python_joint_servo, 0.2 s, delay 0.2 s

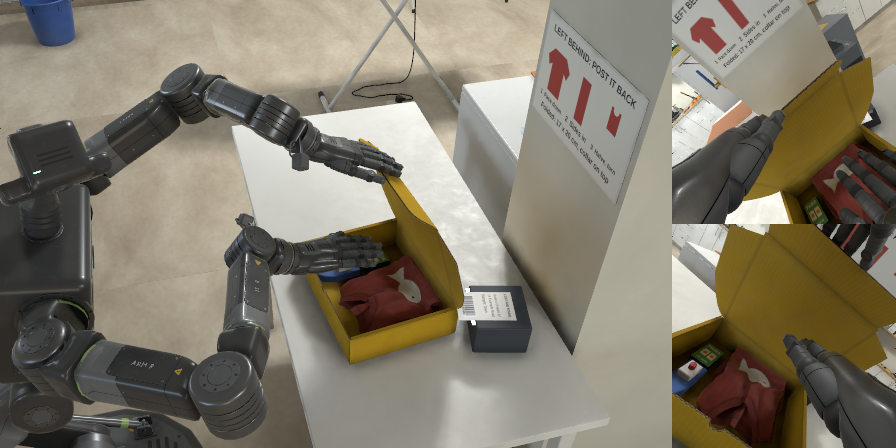R joints 114 39 -95 118 46 -70 80, 559 -73 153, 33 8 -94, 92 18 34, 30, tips 56 104 74, 27 144 97, 4 154 102, -18 145 98, -40 123 85. L joints 126 14 -86 78 71 -85 64, 613 5 291, 15 0 -99, -99 0 -15, 29, tips 56 -104 74, 26 -143 97, 4 -153 102, -17 -144 98, -40 -122 86. Torso joints 174. Base. Camera 311 -1066 1187, 19 73 -66, 97 -25 0
right.servo_j([1.997, 0.678, -1.663, 2.065, 0.805, -1.219, 1.390])
right.gripper.move(0.030)
right.move_thumb(0.056, 0.104, 0.074)
right.move_index(0.027, 0.144, 0.097)
right.move_middle(0.004, 0.154, 0.102)
right.move_ring(-0.018, 0.145, 0.098)
right.move_little(-0.040, 0.123, 0.085)
left.servo_j([2.202, 0.242, -1.506, 1.356, 1.248, -1.483, 1.119])
left.gripper.move(0.029)
left.move_thumb(0.056, -0.104, 0.074)
left.move_index(0.026, -0.143, 0.097)
left.move_middle(0.004, -0.153, 0.102)
left.move_ring(-0.017, -0.144, 0.098)
left.move_little(-0.040, -0.122, 0.086)
torso.move(0.174)
base.move(0.000, 0.000, 0.000)

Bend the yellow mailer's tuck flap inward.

right.servo_j([2.024, 0.741, -1.652, 2.079, 1.104, -1.299, 1.282])
right.gripper.move(0.029)
right.move_thumb(0.056, 0.104, 0.075)
right.move_index(0.026, 0.143, 0.097)
right.move_middle(0.005, 0.154, 0.102)
right.move_ring(-0.018, 0.145, 0.097)
left.servo_j([2.200, 0.242, -1.506, 1.355, 1.249, -1.482, 1.119])
left.move_index(0.027, -0.144, 0.097)
left.move_little(-0.040, -0.123, 0.085)
